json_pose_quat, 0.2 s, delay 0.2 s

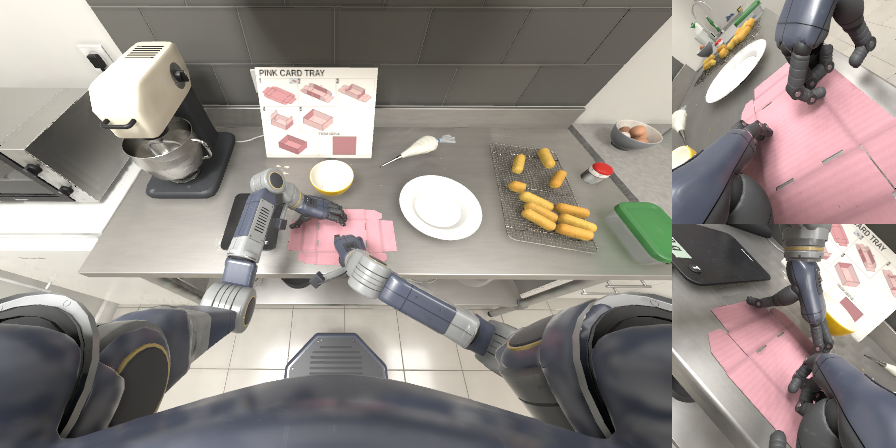R 367 -19 13, 7 1 -100, 96 25 7, 28, tips 16 17 106, 16 77 107, 6 44 74, -10 40 66, -22 39 60. L 491 59 -5, 1 0 -100, -8 100 -1, 96, tips 16 37 106, 21 -130 107, 5 -134 106, -13 -131 105, -31 -124 85. Base. Head 0 58. Camera 98 1 641, 53 0 -85, 0 -100 0
{"right": {"position": [0.367, -0.019, 0.013], "rotation": [0.022, 0.610, 0.792, 0.026], "gripper": 0.028, "thumb": [0.016, 0.017, 0.106], "index": [0.016, 0.077, 0.107], "middle": [0.006, 0.044, 0.074], "ring": [-0.010, 0.040, 0.066], "little": [-0.022, 0.039, 0.060]}, "left": {"position": [0.491, 0.059, -0.005], "rotation": [0.007, -0.040, 0.999, -0.002], "gripper": 0.096, "thumb": [0.016, 0.037, 0.106], "index": [0.021, -0.130, 0.107], "middle": [0.005, -0.134, 0.106], "ring": [-0.013, -0.131, 0.105], "little": [-0.031, -0.124, 0.085]}, "base": [0.000, 0.000, 0.000], "head": [0.000, 1.013]}

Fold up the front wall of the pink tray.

{"right": {"position": [0.370, -0.019, 0.012], "rotation": [0.021, 0.610, 0.792, 0.026], "gripper": 0.027, "thumb": [0.015, 0.017, 0.106]}, "left": {"position": [0.489, 0.060, -0.017], "rotation": [-0.002, -0.040, 0.999, 0.018], "thumb": [0.016, 0.036, 0.107], "index": [0.021, -0.129, 0.107], "middle": [0.003, -0.122, 0.113], "ring": [-0.013, -0.130, 0.104], "little": [-0.031, -0.125, 0.083]}}
